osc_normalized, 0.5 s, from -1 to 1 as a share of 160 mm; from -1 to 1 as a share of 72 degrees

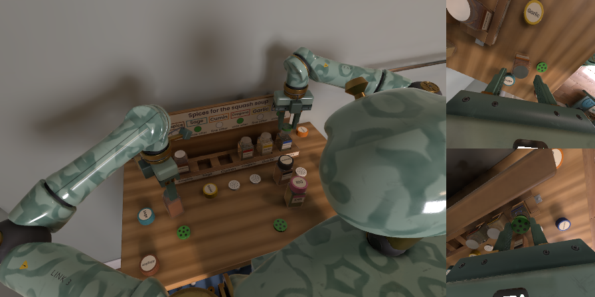R 586 -162 129, 0 0 -100, -26 -97 0, 36. L 454 257 122, 0 1 -100, -96 -29 0, 58. Base. Camera 60 209 609, 70 -19 -69, -28 -96 -2

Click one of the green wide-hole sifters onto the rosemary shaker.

[0.000, -0.002, -0.154, 0.000, 0.000, 0.000, 0.54, 0.000, 0.000, 0.000, 0.000, 0.000, 0.000, -0.05, 0.000, 0.000, 0.000]
